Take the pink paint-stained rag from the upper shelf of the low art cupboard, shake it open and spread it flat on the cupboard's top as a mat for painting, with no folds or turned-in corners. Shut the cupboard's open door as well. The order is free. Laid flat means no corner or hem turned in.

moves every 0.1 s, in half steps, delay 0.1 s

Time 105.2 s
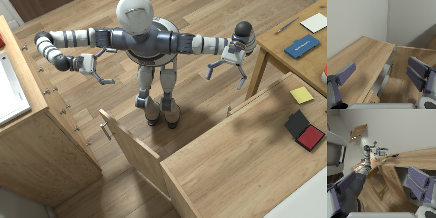C557 R428702435599507492490543410120e329711492 L538713412460550423412503547120e576742488

hold
L515504508497498499500
L540512521492494496500
L572522540488488495500
L594534556486480494500
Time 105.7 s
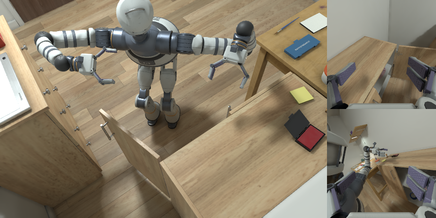C557 R428702435599507492490543410120e329711492 L542714414463548420411505545120e576744490

L604546567486474494500
L608556574488470495493
L604564580491466499500
L596572582492462502492e441586572
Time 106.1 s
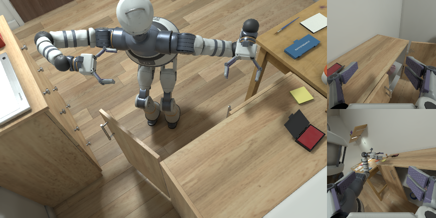C557 R428702435599507492490543410120e329711492 L562723427478541411405511529113e571759502

L586580584496460508500
L578586584498458513493
L567590583500458519500
L558592582500456525492
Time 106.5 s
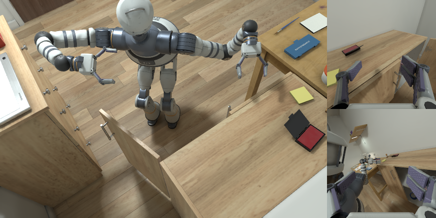C557 R428702435599507492490543410120e329711492 L578737442499536407400506503098e559775515

L547598581498452532500
L539604580498448539493e397562533
L528606575496448546500e392558524
L520606569493448551493e395548513
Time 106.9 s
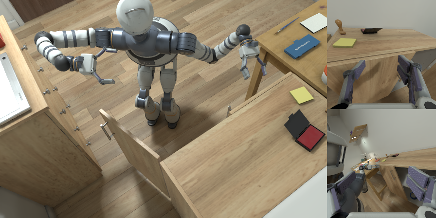C557 R428702435599507492490543410120e329711492 L587758459523537410407481469082e536792523

L511604561489446556500
L504604558486444559493
L495602550481442565500
L489600544476440569500
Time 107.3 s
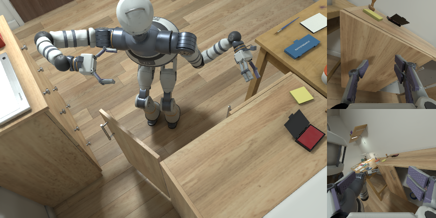C557 R428702435599507492490542410120e329711492 L589775469537540416432451446067e521798522

L489578531480452555500e432526453
L494542514489474531500e479522435
L499512504e518520420
Le536514411
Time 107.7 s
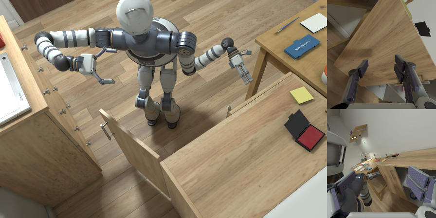C557 R428702435599507492490542410120e329711492 L587788474546544422467428440067e508805509

L500498500502502499492e541508411
L497518503493486517500
L489550510478464543500
L482574514463444567500
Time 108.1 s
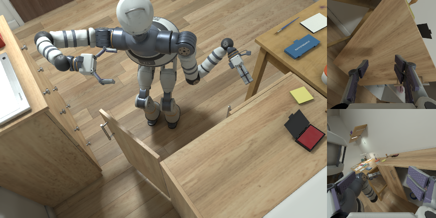C557 R428702435599507492490542410120e329711492 L586792475548545424481421441059e510806495

L477580514454436574500
L475578508449432575500
L473574502445430577500
L472570497439428579500
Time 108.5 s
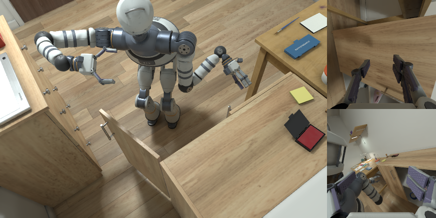C557 R428702435599507492490543410120e329711492 L582807477556547432542413475059e499805479

L472566490437428577500
L470562486434428574500e474464407
L469560483431430573500
L465558478429430571500
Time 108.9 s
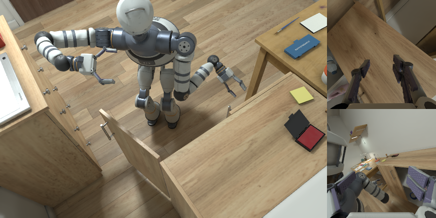C557 R428702435599507492490543410120e329711492 L577817475562549438575440528059e494800465

L462558472426430570500
L455556466425430568500
L452554463427432566500
L448552456429434565500e510432425
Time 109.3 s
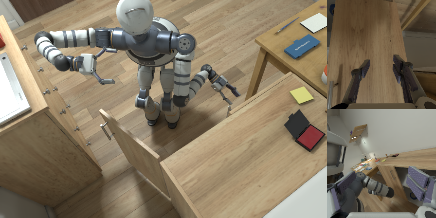C557 R428702435599507492490542410120e329711492 L568829469567550445560509580059e494787445

L446546450432438562500
L442542445433440560500
L437538441434442557500
L432534434438444556500
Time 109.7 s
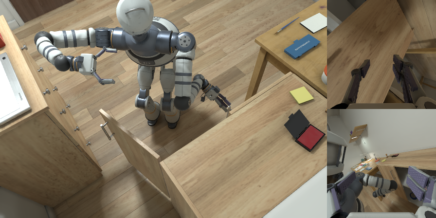C557 R428702435599507492490542410120e329711492 L558837461568553449518555581059e496778436

L430528428439448553500
L427522423441450553500
L423516418441450553500e521432468
L419506413444450554500
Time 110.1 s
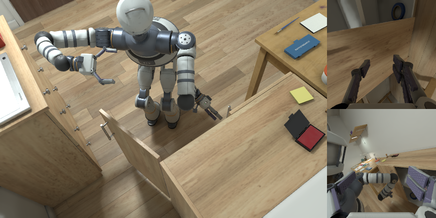C557 R428702435599507492490543410120e329711492 L544842447566557451469580551059e500765427

L421498412449454550500
L423492411451458550500
L424486413454462546500
L423476411456462546500
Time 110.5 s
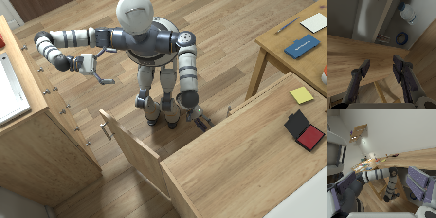C557 R428702435599507492490543410120e329711492 L527841428560562450430571504059e506749422

L422468408458462545500
L424460407458464547500e519442494
L424452407458466547500
L427446412462468546500
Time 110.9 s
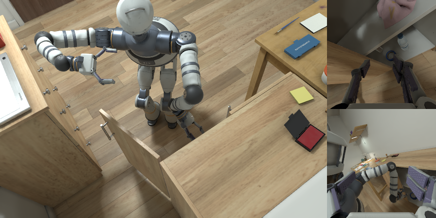C557 R428702435599507492490543410120e329711492 L514835413554565447416548473059e509741421

L431442415465472543500
L446448431473478534500
L461460452481484525500
L479478475488492514500
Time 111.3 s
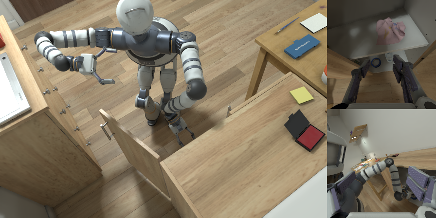C557 R428702435599507492490543410120e329711492 L501824398547568443415516450059e513731421

L491490490
L497498499
hold
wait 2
L501502497
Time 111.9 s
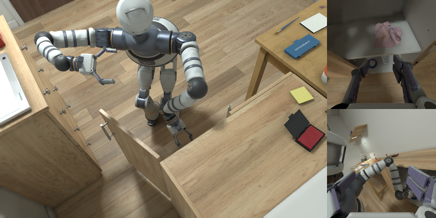C557 R428702435599507492490543410120e329711492 L499823397545567441415512449059e513730421

L507504483499496503500
L515508463498492507500
L528512436497488511500
L535516413496484514500
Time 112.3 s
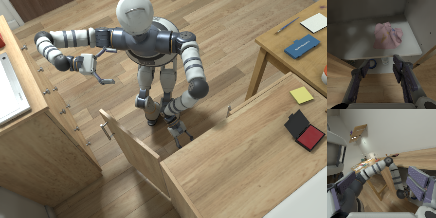C557 R428702435599507492490543410120e329711492 L502824390545568443417509445059e516731421

L538520397494482514500
L535522394494482514500
L526526393494486513500
L517530391495488510500
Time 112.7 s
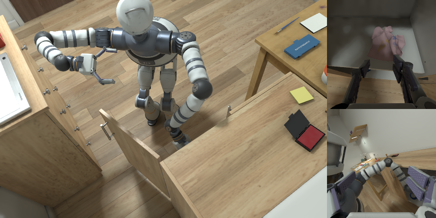C557 R428702435599507492490543410120e329711492 L508828374546570446423501436059e519733422

L511534398494490508500
L510536408496492506500
L516540432
L518540452496500501500
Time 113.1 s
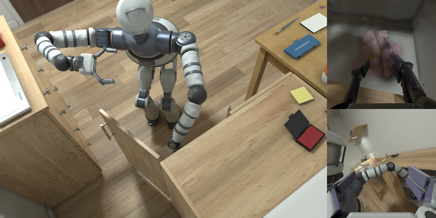C557 R428702435599507492489542410120e329711492 L510834355547571448428497430059e513743421

L518534471
L513526481
L506514492
hold
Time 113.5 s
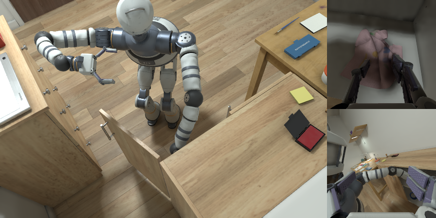C557 R428702435599507492490542410120e329711492 L513840349547571447428496431059e509753423

hold
L500502500
L499506498
L501510497
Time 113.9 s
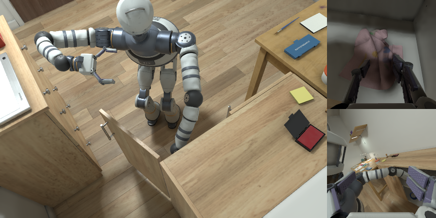C557 R428702435599507492490542410120e329711492 L513841349547571447428495431059e509753423

L501512496
L501514496
L499514496499502503500
L501512497
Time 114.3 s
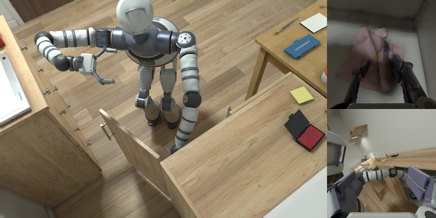C557 R428702435599507492490543410120e329711492 L513843349547571447428495431059e508756424

L503512497
L501512497
L499512498
L501500502
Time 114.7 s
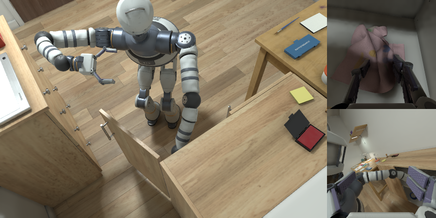C557 R428702435599507492490542410120e329711492 L514845348546571446428494431059e507758424

hold
hold
L500500500
hold
